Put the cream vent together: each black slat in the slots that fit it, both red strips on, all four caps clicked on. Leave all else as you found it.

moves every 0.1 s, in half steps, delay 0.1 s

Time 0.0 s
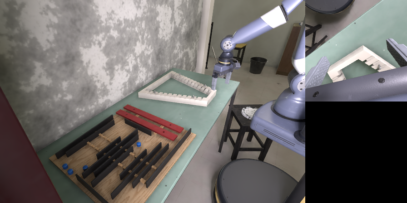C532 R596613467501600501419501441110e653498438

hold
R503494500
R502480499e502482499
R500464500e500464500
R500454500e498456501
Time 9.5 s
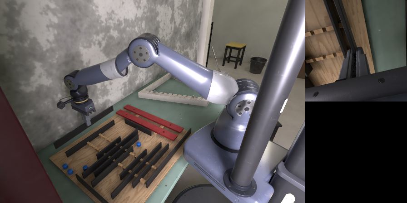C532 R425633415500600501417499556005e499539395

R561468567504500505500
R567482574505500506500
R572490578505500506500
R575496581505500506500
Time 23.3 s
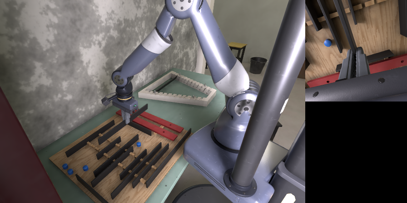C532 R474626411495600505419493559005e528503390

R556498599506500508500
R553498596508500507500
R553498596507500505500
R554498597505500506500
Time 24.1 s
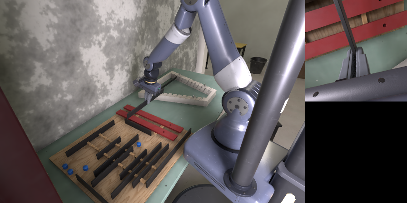C532 R496626453485598512420481557005e542501409

R554498597505500506500
R554498597507500505500
R554496597507500505500
R553496596505500506500
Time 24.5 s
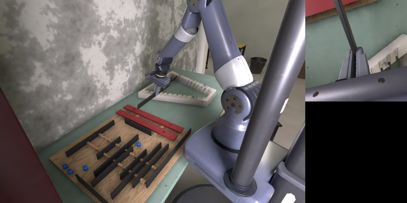C532 R508626474480597516421475556005e549503419

R552496594505500506500
R553498596508500507500
R553498596508500507500
R554496597505500506500
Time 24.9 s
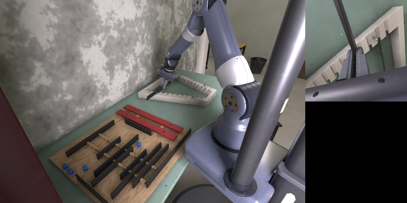C532 R520626497475595520423468555005e558509431

R555496594505500506500
R554496593507500505500
R551500593507500505500
R547504591505500506500
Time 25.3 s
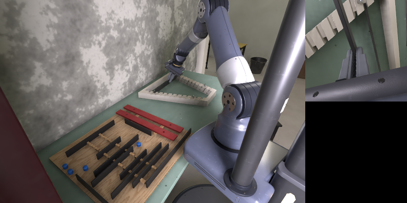C532 R530626516472593523424464554005e563514439

R539512584505500506500
R530520576507500505500
R515532560
R501542543502500503500
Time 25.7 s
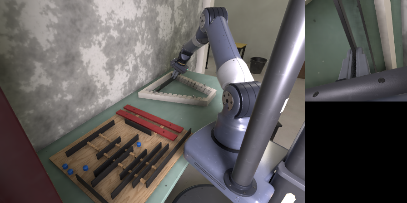C532 R538630534468591526425459553005e568525449

R492540525
R490530510
R494514502
hold
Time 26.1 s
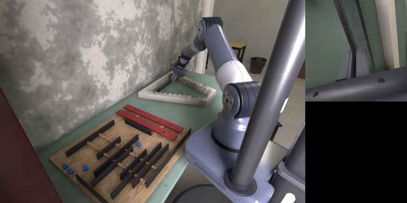C532 R536638538467591526426458552005e568535455

hold
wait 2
R499498498
R498498497
hold
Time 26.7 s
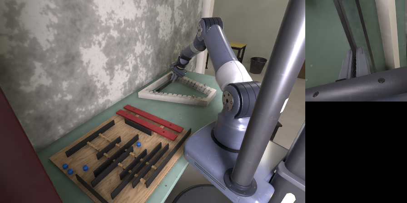C532 R536638538467591526426458552005e567535455

R500496497
hold
hold
R499504498
R497510500502500499500
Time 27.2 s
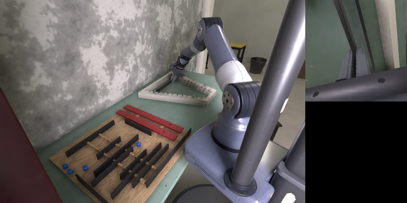C532 R536638538467591526426458552005e567535455

R496512501
R496510501
R497506500
R496506498
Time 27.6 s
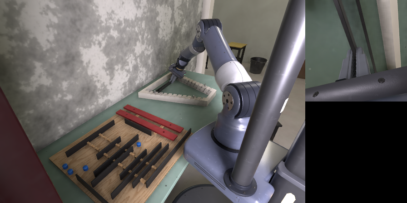C532 R535641539467591526426458552005e566537455

R496508498
R496510501
R497512502498500501500
R495514504498498501500
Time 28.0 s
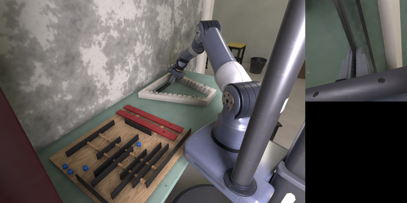C532 R534643539467591526426458552005e566538456

R494518505498498501500
R492518503498498501500
R495514504
R497510502
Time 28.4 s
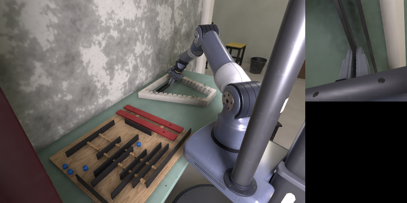C532 R532647540466591525425458552005e565543458

hold
hold
R500498497
hold
R500498497498500501510
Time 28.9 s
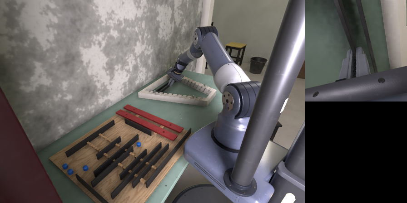C532 R532648541466591525426458552005e565545459

R502498499498500501507
hold
hold
hold
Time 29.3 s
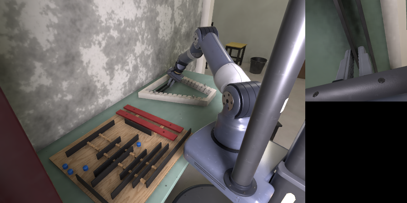C532 R532648541466591524426458552012e565545459

hold
R505484493
R511466488
R518448481
R519442469500500500508
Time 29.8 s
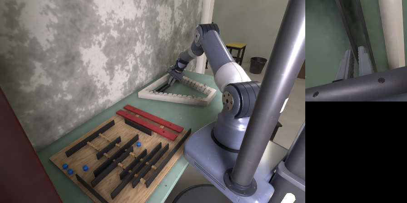C532 R533644539466591524426458552012e566542458

R509446450500500497500
R495458430498500494500
R483472414495500494500
R475484405496500495500
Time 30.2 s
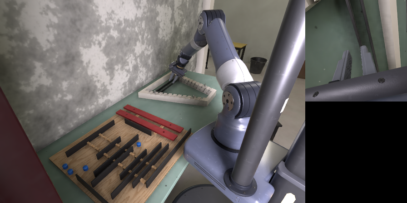C532 R534634527468592523425460553020e566527450

R470492398496500495500
R468494395495500494500
R468496395494500492500
R466498394495500494500
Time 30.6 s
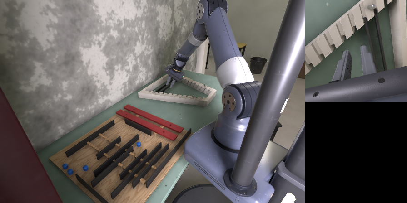C532 R528632505472594521423465554020e562515440

R466498397495500494500
R468498395493502495500
R466498394493502495500
R468498392495500494500
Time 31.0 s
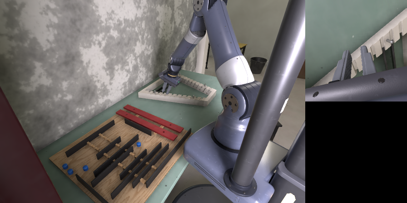C532 R520632483476596517422471556020e556507429

R468498392495500494500
R468498395495500494500
R466498394495500494500
R469498394495500494500
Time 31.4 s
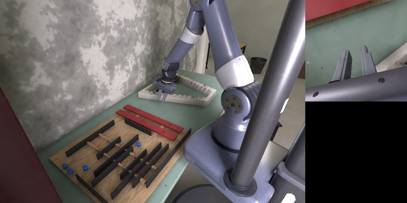C532 R512631457482597514421477557020e549500415

R471498393495500494500
R471496393493500495500
R471496393493500495500
R472498394495500494500
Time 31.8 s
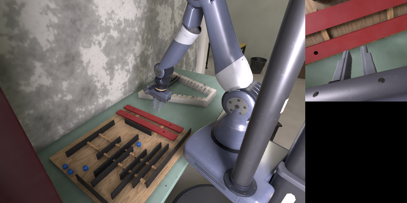C532 R506630434486598511420482557020e545497403

R471498393495502494500
R472496394493502495500
R474498393492500493500
R474498393492500493500
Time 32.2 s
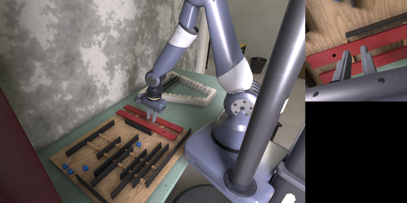C532 R500630411491599508419488558020e541496392

R474496390495500494500
R476496393495500494500
R477496391493502495500
R478498389493502495500
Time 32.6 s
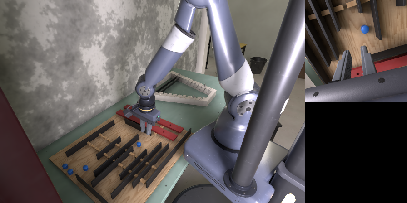C532 R494629388496600505419494559020e537496380

R480500391493500495500
R483504398493500495500
R488522418493500495500
R491540441
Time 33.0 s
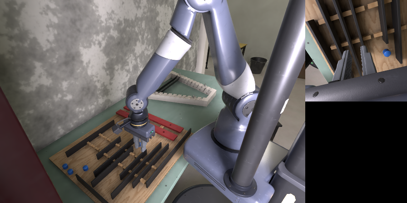C532 R491631367500600502419499559020e532499370

R493544469
R498534488
R500518500
R501506502
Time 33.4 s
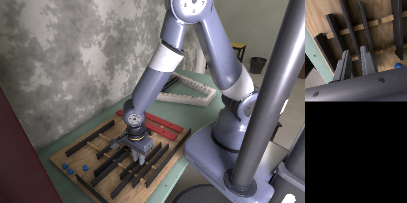C532 R490639362500600501419500559020e527503367

hold
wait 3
R501498502
R502498503
hold
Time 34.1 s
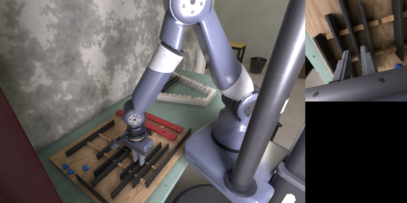C532 R490639363500600501419500559020e526503367

R501500502
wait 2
R503510500500502500500
R503522500
R501528502
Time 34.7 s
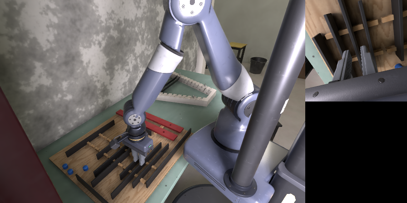C532 R490640363500600501419500559020e525504367

R501528502
R501526502
R500522500
R501512502
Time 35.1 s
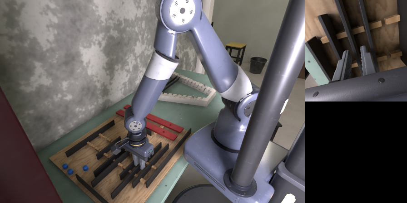C532 R490646363500600501420500559020e520508367

hold
hold
R502498499499500498480
hold
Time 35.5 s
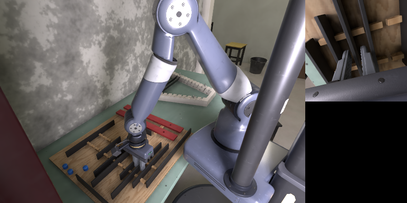C532 R490648363500600501420500559020e519509367

hold
hold
hold
hold
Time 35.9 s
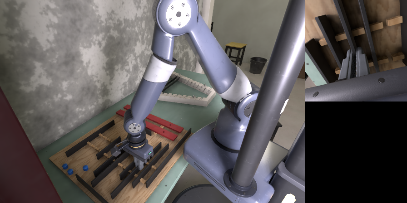C532 R490648363501600500420501559005e519509367

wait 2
R501484502
R501464502
R504446502
R504434505
R504428517501500502500
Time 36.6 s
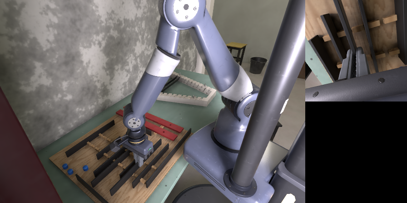C532 R490641363501600500420501559005e524505367

R505430535
R510452564502500503500
R514474588504500505500
R517490604505500506500
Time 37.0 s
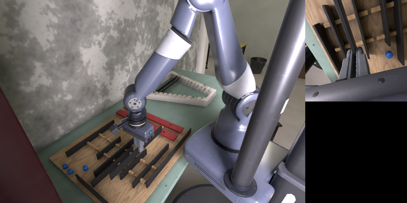C532 R491628370499600501420499559005e536496372

R520496609505500506500
R523498609507500505500
R528500608507500505500
R528500608508500507500
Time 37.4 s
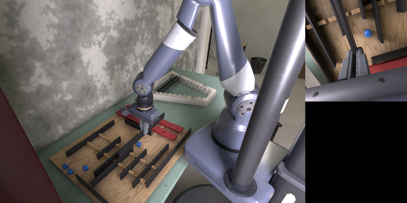C532 R495626393495600504420494559005e541494382

R529500607508500507500
R532498608505500506500
R534498606505500506500
R536498607508500507500
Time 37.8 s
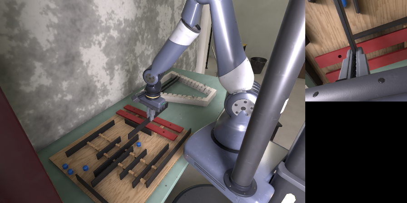C532 R501626416491599508420488559005e545494392

R538500605508500507500
R537500604507500505500
R537498604507500505500
R538498603505500506500
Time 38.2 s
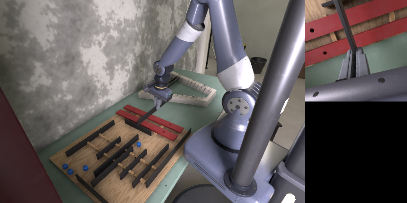C532 R508626438486598512421482558005e549495402

R539498604505498506500
R541500606507498505500
R540498601508500507500
R541498600506500508500
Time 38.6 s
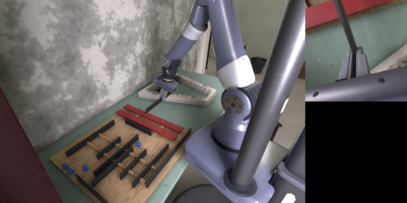C532 R517626460482597515421477557005e554498413

R543498599505500506500
R544498600507500505500
R544496600507500505500
R544496600507500505500
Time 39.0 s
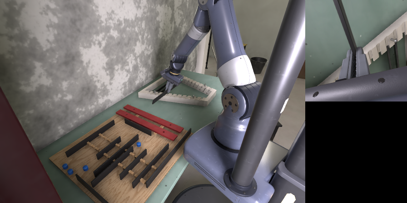C532 R525626482477596518422471556005e559502424

R544496598505500506500
R544498598505500506500
R544498598507500505500
R542500594507500505500
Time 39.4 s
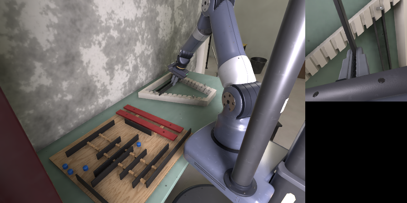C532 R535626504473594521424466555005e565509434

R540504591505500506500
R532512585505500506500
R523520577507500505500
R509534559
